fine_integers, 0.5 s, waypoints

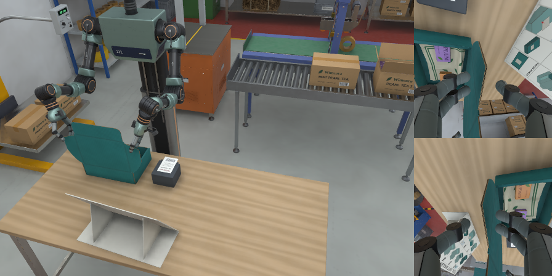R 590 -183 264, 24 38 -89, -97 18 -18, 37, tips 0 -28 145, 12 27 147, -12 26 147. L 590 184 265, 24 -38 -89, 97 17 19, 38, tips 0 28 145, 12 -27 147, -12 -27 147. Base. Camera 1692 905 1297, -75 -24 -62, -28 96 -4
58955,-18336,26440,-17663,20323,1809,3743,0,-2790,14529,1151,2688,14671,-1152,2639,14656,59007,18380,26474,17702,20250,-1829,3763,0,2784,14520,1151,-2702,14671,-1152,-2676,14672,0,0,0

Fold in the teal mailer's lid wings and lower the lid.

58623,-18328,23870,-17635,20201,1728,3764,0,-2764,14498,1152,2590,14657,-1151,2643,14643,58817,18338,23879,17661,20163,-1748,3876,0,2813,14526,1151,-2685,14662,-1152,-2640,14668,-9,-9,-2
